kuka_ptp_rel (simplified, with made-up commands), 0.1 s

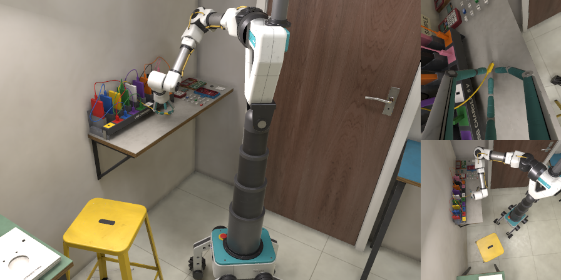R joints 74 67 -124 113 48 -84 -25, 371 -525 863, -10 -56 -82, -3 83 -56, 23, tips 0 -18 199, 16 9 200, -15 9 200. Torso joints 512. Base. Camera 324 1204 1737, -10 -85 -52, -100 9 4

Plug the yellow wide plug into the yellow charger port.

PTP_REL {A1 -0.52, A2 -0.22, A3 -0.08, A4 -0.92, A5 -0.11, A6 0.54, A7 0.09}
GRIP(23.5)
